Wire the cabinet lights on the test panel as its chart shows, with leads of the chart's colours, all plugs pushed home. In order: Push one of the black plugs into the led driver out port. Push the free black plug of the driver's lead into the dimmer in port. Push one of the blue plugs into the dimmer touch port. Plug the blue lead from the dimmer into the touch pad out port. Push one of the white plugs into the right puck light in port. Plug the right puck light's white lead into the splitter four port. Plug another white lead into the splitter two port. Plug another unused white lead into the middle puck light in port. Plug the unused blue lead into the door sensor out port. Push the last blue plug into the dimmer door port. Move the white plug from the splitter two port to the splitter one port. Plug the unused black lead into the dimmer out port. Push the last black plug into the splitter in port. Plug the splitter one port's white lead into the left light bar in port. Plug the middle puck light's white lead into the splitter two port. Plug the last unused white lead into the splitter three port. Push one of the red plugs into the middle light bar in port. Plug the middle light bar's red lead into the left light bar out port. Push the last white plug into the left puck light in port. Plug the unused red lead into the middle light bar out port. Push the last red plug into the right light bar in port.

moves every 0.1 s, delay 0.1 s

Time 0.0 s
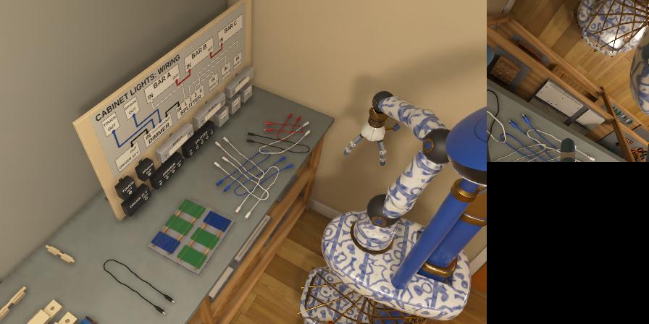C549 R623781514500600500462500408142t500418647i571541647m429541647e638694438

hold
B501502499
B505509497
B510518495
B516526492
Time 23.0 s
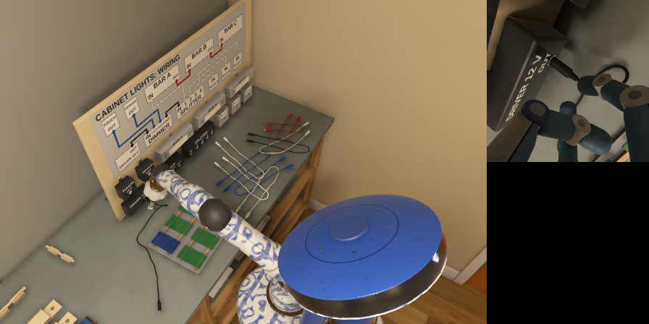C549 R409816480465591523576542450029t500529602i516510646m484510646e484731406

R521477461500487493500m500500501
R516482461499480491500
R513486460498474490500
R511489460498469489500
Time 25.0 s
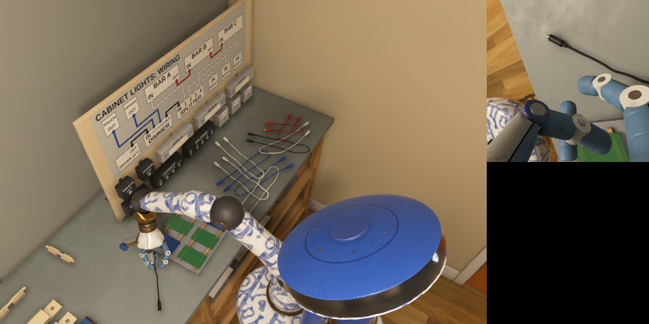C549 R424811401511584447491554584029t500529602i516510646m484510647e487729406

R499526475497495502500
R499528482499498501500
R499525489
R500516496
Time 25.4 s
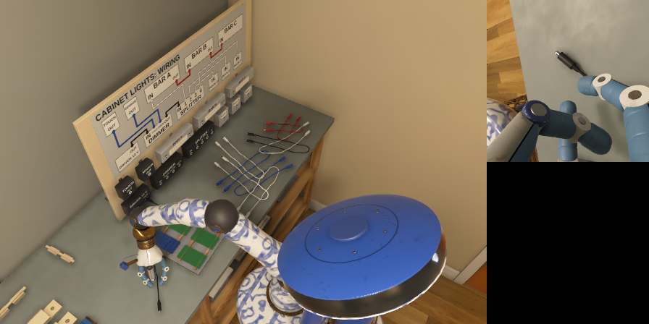C549 R423822392513582444482557580029t500529602i516510646m484510647e483732405

hold
hold
R500499500
hold
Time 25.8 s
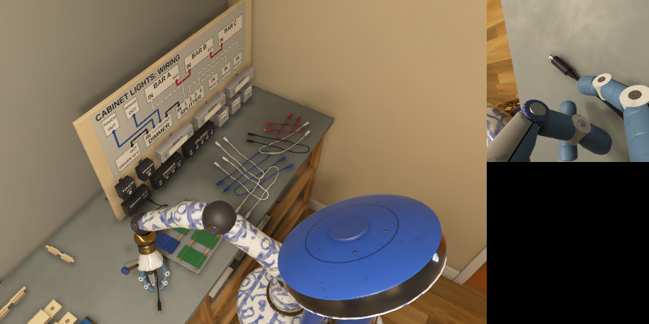C549 R423825391512582444483557580029t500529602i516510646m484510647e482732405

hold
hold
R500499500
hold
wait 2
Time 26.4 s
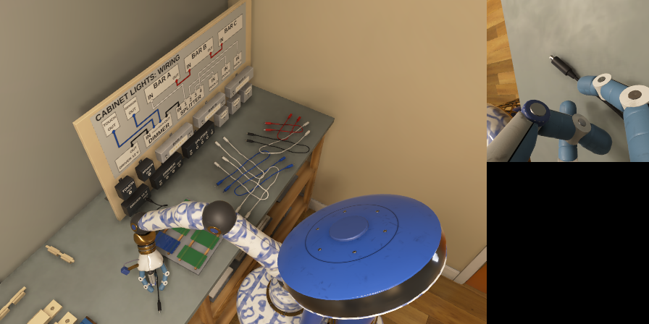C549 R423824391512582444483557580029t500529602i516510646m484510647e483732405

R501507493
R501513487500499500500
R501515487
R501514491
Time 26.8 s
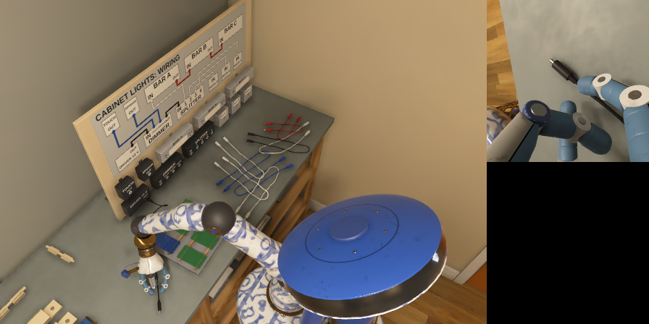C549 R423828388513582444482557580029t500529602i516510646m484510647e481733404

R501513494
R501511496
R501509498
R501508499
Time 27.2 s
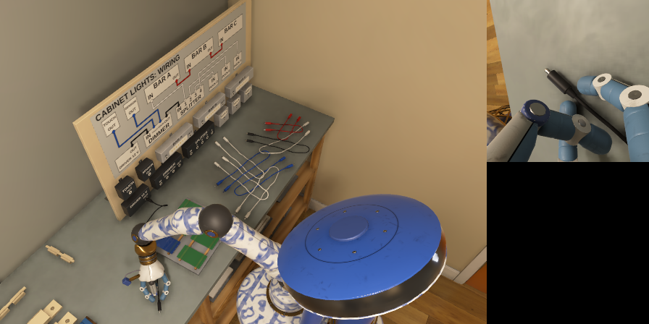C549 R424833385513582444482557580029t500529602i516510646m484509647e480734403

Ri501502502m498503501
R500505498i502505503m497507502
Ri502508504m495511503
Ri503512504m494515504
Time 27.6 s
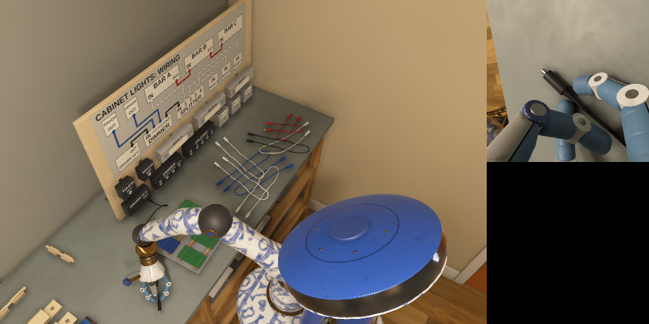C549 R423834386513582444482557580025t500529602i515506645m484506645e479735404

Ri489501500m509504501
Ri482494490m517496492
Ri483494490m517495492
Ri492497494m508499496
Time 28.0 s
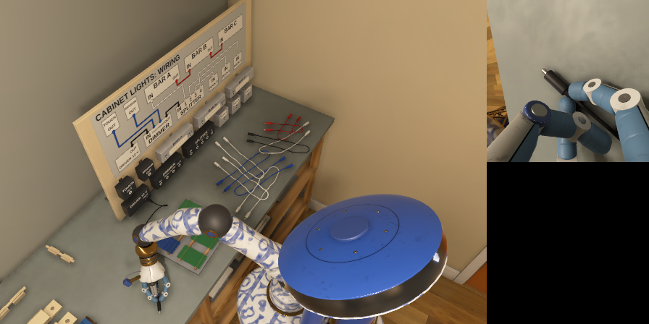C549 R424835385513582444482557580015t500529602i507503643m490503643e479735404

Ri491500495m506503499
Ri490499495m505504499
Rt500499498
hold
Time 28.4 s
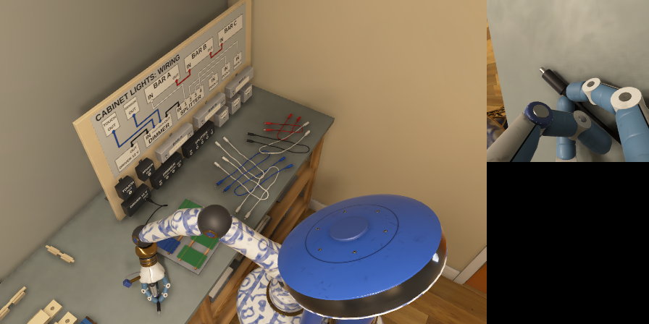C549 R424835385513582444482557580015t500528601i507503642m490503643e479735404

hold
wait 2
Ri485492489m516494489
Rt500501501
Rt500501502i485493489
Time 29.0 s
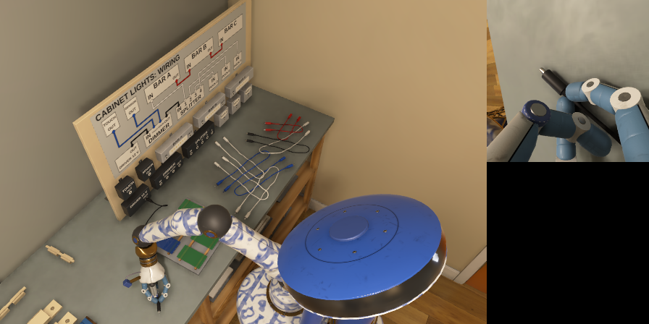C549 R424835385513582444482557580013t500528601i506500641m491500641e479735404

Ri486497491m515498491
Ri486499492m515500492
Rt500499498i487499492
hold
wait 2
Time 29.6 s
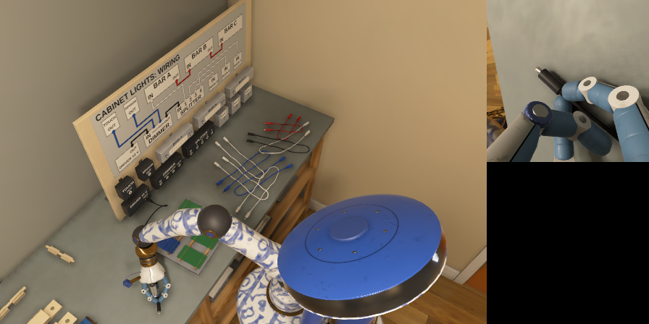C549 R424835385513582444482557580013t500528600i507499640m491500641e479735404

hold
R501485502
R503470506
R506461516501501500500
R509461525502504498500
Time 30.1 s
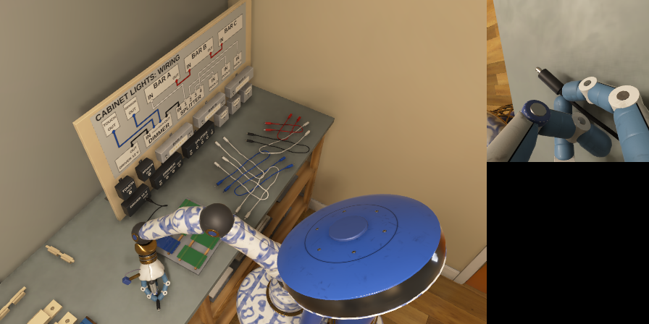C549 R424827387513582444482557580013t500528600i507499640m491500641e484730404

R511467529505510496500
R511475530508515494500
R511482532510521493500
R511486534512525492500
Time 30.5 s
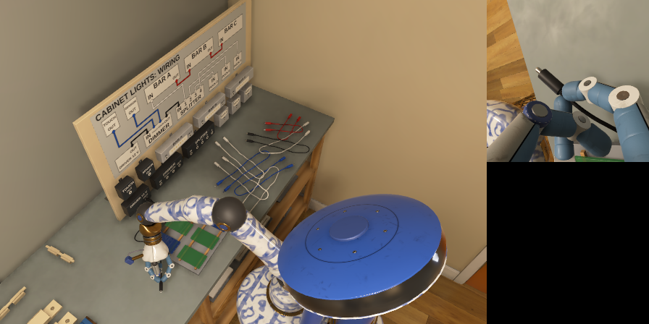C549 R429814399508586450500550587013t500528600i507499640m491500641e493723403

R510489534513528493500
R509492533512529494500
R509494533511529495500
R509496533511530496500
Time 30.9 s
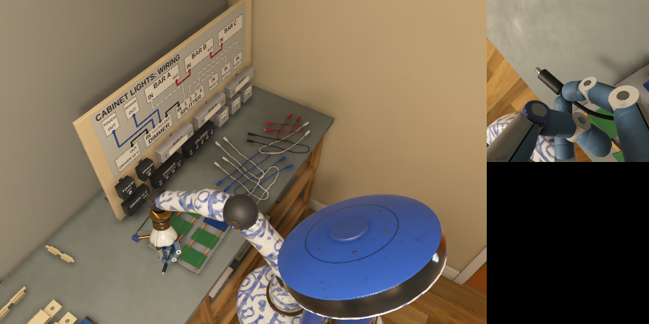C549 R432810412500592462535536587013t500528600i507499640m491500641e499719402

R508498532510531498500
R507498532510531499500
R507499533509531500500
R506500533508531501500
